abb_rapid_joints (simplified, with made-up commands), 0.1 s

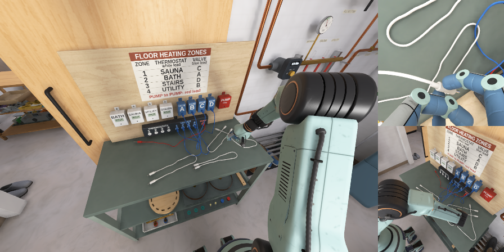R joints 33 28 104 45 39 -98, 490 -218 102, 37 21 -90, 78 45 43, 19, tips 0 28 100, 12 4 134, -12 3 134. Torso joints 277. Base. Camera 53 186 685, 72 -21 -66, -29 -96 0
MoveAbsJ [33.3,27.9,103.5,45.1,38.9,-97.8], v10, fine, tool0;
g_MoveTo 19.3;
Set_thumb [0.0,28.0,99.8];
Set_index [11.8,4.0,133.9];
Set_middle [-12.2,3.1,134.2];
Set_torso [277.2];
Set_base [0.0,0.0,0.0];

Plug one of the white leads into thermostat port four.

MoveAbsJ [30.6,22.9,112.4,48.4,34.2,-97.3], v400, fine, tool0;
g_MoveTo 4.8;
Set_thumb [0.0,28.1,100.2];
Set_index [2.8,2.1,128.5];
Set_middle [-2.7,1.3,128.7];
